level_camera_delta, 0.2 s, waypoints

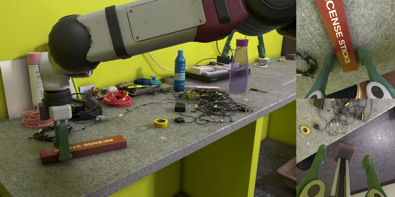R 296 121 886, 0 100 0, 100 0 -3, 100. L -218 328 659, 0 100 1, 43 0 -90, 68. Camera 355, 0 29 96, 100 0 0

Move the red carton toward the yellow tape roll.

R500500501 L500501500499500500500
